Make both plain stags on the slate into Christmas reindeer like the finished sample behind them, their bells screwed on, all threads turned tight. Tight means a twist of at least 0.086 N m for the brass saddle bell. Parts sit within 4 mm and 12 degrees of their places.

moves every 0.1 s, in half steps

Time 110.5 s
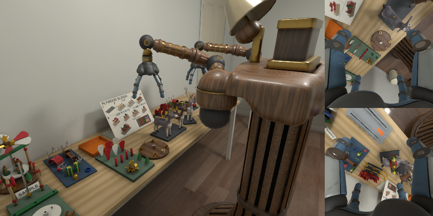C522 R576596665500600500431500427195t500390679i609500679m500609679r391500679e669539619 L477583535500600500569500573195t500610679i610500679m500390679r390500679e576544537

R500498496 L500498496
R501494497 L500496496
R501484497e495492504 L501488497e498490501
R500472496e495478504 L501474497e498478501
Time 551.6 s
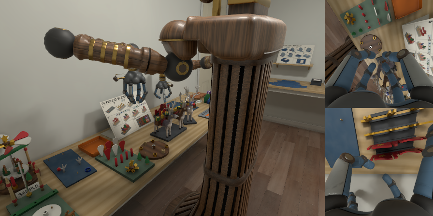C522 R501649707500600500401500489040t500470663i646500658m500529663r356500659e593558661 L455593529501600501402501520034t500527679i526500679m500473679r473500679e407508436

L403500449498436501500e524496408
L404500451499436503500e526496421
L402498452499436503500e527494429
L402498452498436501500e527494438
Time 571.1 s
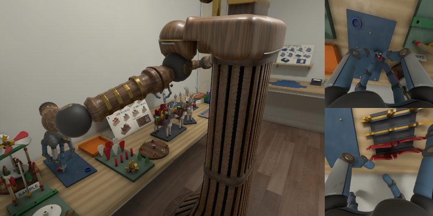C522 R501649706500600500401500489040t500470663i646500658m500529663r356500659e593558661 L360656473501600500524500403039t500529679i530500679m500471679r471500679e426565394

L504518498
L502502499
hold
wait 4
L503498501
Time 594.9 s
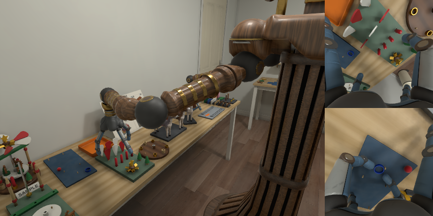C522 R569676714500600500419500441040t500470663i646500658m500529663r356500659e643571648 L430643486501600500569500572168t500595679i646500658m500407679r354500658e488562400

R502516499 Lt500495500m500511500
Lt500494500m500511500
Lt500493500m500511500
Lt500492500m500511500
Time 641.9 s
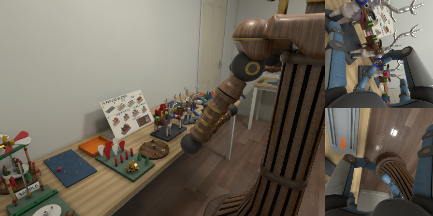C522 R641635633500600499536499407028t500476663i644500660m499524663r354500658e744561614 L551630579422519560457415471025t500522662i631500670m500477662r373500672e532632465

L496500500e515508489
L493500503500500500500
L491500504
L492500506
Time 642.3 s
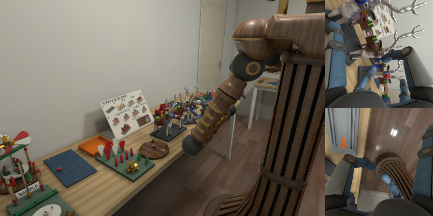C522 R641635633500600499536499407028t500476663i644500660m499524663r354500658e744561614 L549630580422520560456415471025t500522662i631500670m500477662r373500672e534633463

L494500505
L493500503
L491500504
L491500504
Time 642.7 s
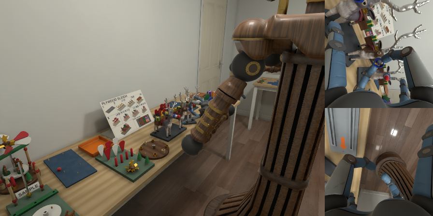C522 R641635633500600499536499407028t500476663i644500660m499524663r354500658e744561614 L547631582422519560457415471025t500522662i631500670m500477662r373500672e533633464

L491502504
L493502503
L493500503
L493500503
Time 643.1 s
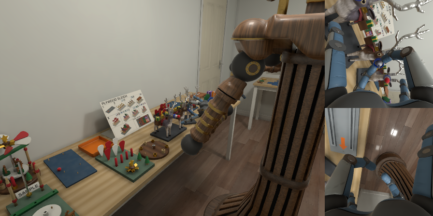C522 R641635633500600499536499407028t500476663i644500660m499524663r354500658e744561614 L545631584422520560457415471025t500522662i631500670m500477662r373500672e533633464

L491500504
L491500504
L495500502
L497500499
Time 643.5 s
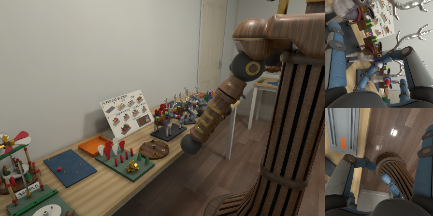C522 R641635633500600499536499407028t500476663i644500660m499524663r354500658e744561614 L544632585422520560457415471025t500522662i631500670m500477662r373500672e532632464

L499500498
hold
hold
hold
Lt500499499i502500499m500502499
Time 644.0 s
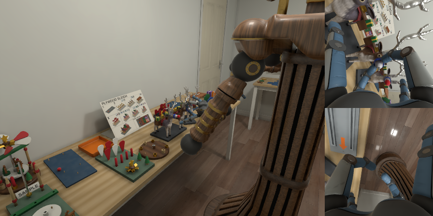C522 R641635633500600499536499407028t500476663i644500660m499524663r354500658e744561614 L544632585422520560457415471025t500522662i631500670m500477662r373500672e532632464

Lt500500499i501500500m500501500
Lt500501500m500499500
Lt500502500m500498500
Lt500502500m500497499
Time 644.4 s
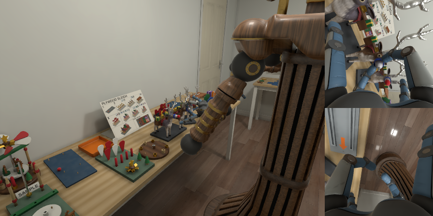C522 R641635633500600499536499407028t500476663i644500660m499524663r354500658e744561614 L544632585422520560457415471029t500524663i631500670m500475663r373500672e532632464

Lt500503500m500497500
Lt500503500i504500497m500497500r496500497
Li508500494r488500492
Li511500492r486500490
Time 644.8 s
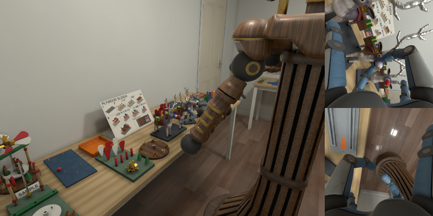C522 R641635633500600499536499407028t500476663i644500660m499524663r354500658e744561614 L544632585422520560457415471035t500527663i633500669m500473663r369500669e532632464

Lt500501500r488500491
Li509500493r491500493
hold
L507500486499500498500i504500496
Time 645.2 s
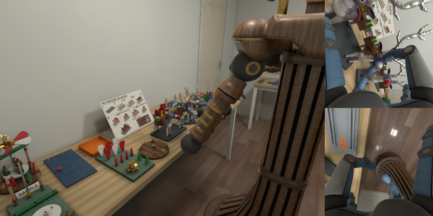C522 R641635633500600499536499407028t500476663i644500660m499524663r354500658e744561614 L544632585422520560456415471036t500528662i644500659m500472663r355500658e532632464

L518502468498500496500r499500499
L514516448491502491500i503500497
L497538429484504483500i503500497
L480554417479506477500i503500497
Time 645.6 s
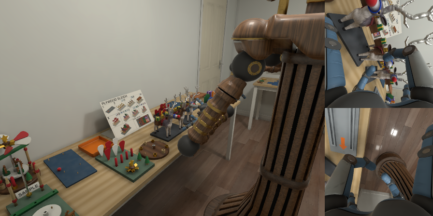C522 R642635633500600499536499407028t500476663i644500660m499524663r354500658e744561613 L545638572426532560448417480036t500528662i642500661m500472663r354500658e528631458

L476564412478506475500i503500497
L478568411477506473500i503500497e451466419
L478566411474506472500i503500497e455462415
L470562413474506472500e453452414
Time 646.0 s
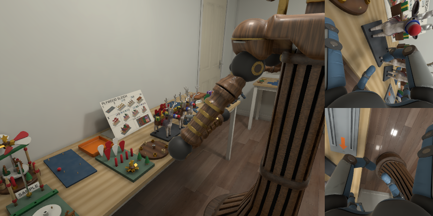C522 R641635633500600499536499407028t500476663i644500660m499524663r354500658e744561613 L541652556436552557434425494036t500528662i640500663m500472663r354500658e515622440

L460558417474506472500i503500497e449442411
L444550420473508470500i506500494e449428407
L431536424473508470500e447414406
L420520429475508469500e446400410
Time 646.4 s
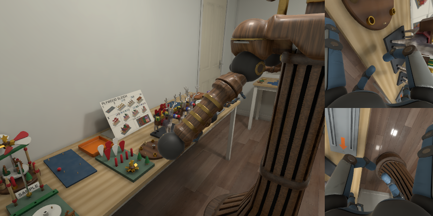C522 R641635633500600499536499407028t500476663i644500660m499524663r354500658e744562613 L528664536455576547418444513036t500528662i640500663m500472663r354500658e504606419

L411506433478506470500e447386416
L406490437479506472500e449376426
L405480440481508471500e452366438
L406476441483504472500e459368448
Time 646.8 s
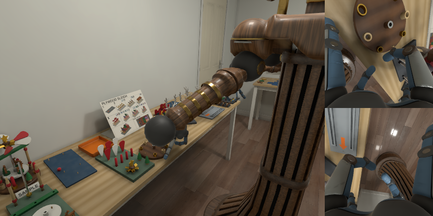C522 R641635633500600499536499407028t500476663i644500660m499524663r354500658e744561613 L511663524472588537410462523036t500528662i640500663m500472663r354500658e494580403

L405474444485498476500e469378459
L404474447488492477500e479392472
L404476451488484477500e485410481
L401480455489474481500
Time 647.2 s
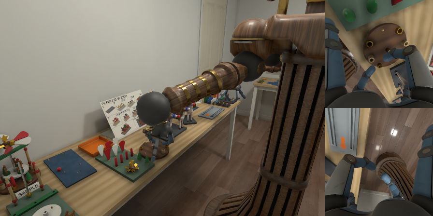C522 R641635632500600499536499407028t500476663i644500660m499524663r354500658e744561613 L488658511488596526403483517036t500528662i640500663m500472663r354500658e489557395

L398484458490466483500
L399488460491458484500
L396488463492450488500
L395486466492446488500
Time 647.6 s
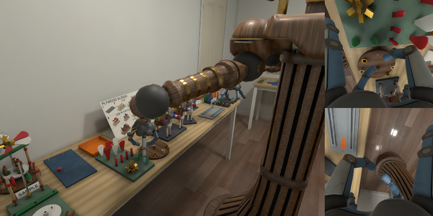C522 R641635632500600499536499407028t500476663i644500660m499524663r354500658e744561613 L465655502492598516401495484036t500528662i640500663m500472663r354500658e488551394

L395486466493444490500
L395484466491442491500
L396484468491442491500e483494530
L396482468491444491500e478490538
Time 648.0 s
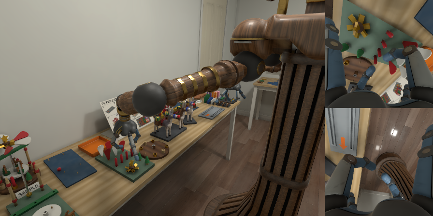C522 R641635632500600499536499407028t500476663i644500660m499524663r354500658e744561613 L441652495496600508418501443036t500528662i640500663m500472663r354500658e486550398

L397480465491444491500e479492540
L398480463491442491500e479494542
L399484464492442493500e478500549
R504500498 L399492464492448493500e479506556
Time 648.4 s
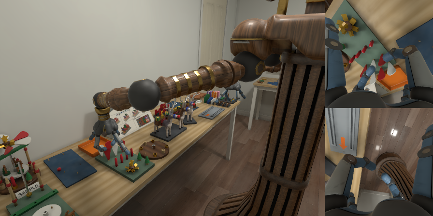C522 R641635632500600499536499407028t500476663i644500660m499524663r354500658e744561613 L418648487503600502451503413036t500528662i640500663m500472663r354500658e482549407

R508498499e504488500 L398502467493460494500e476510568
R514500498e508466503 L402516472496480500500e478518573
R517500499e510442507 L407532478498504505500e483528574
R519498498e509432509 L424546486500518509500
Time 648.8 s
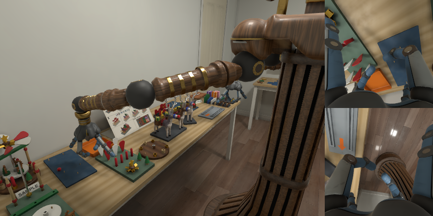C522 R644635632500600499536499407028t500476663i644500660m499524663r354500658e746554613 L397653481504600500459502409036t500528662i640500663m500472663r354500658e477553422

R521498497e508432507 L448552491500520511500
R519498498e504444505 L472544495500514509500
R516498497e503456503 L489522496
R513498499e498468505
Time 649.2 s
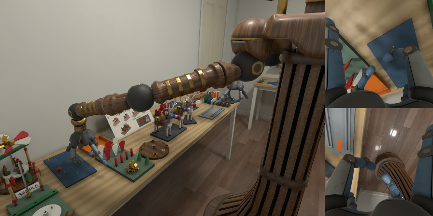C522 R647635632500600499536499407028t500476663i644500660m499524663r354500658e748541614 L391661480501600500453501412036t500528662i640500663m500472663r354500658e476558430

L502500499499502503500
hold
hold
L502498499
hold
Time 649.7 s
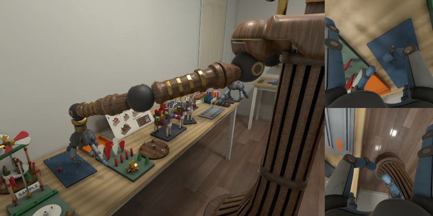C522 R648635632500600499536499407028t500476663i644500660m499524663r354500658e748539614 L391661480500600500452500412036t500528662i640500663m500472663r354500658e476559430

hold
L503496501
hold
hold
hold
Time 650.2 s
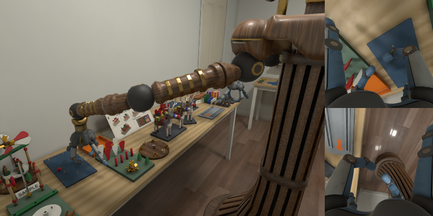C522 R648635632500600499536499407028t500476663i644500660m499524663r354500658e748540614 L391661481500600500452500412036t500528662i640500663m500472663r354500658e476558430

B503502500
B511510500
B522520501
B532529502
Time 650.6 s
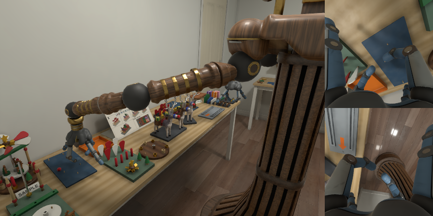C522 R643635632499600499536499407028t500476663i644500660m499524663r354500658e741540614 L386659480499600500452499412036t500528662i640500663m500472663r354500658e470559430

B538535502
R494498496 L497506497 B541538502
B539536502
B533530502
